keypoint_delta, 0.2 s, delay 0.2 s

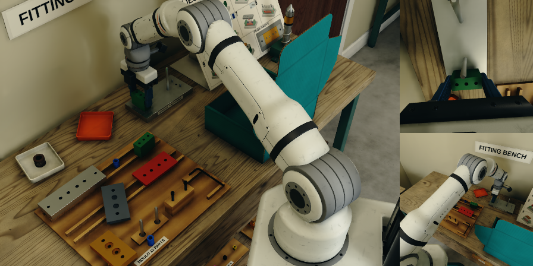R -176 1006 1175, -1 100 0, 73 1 -68, 58. Base. Camera 1913, 0 70 71, 100 0 0

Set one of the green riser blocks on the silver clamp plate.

R501507500507500493492500507 B500500500
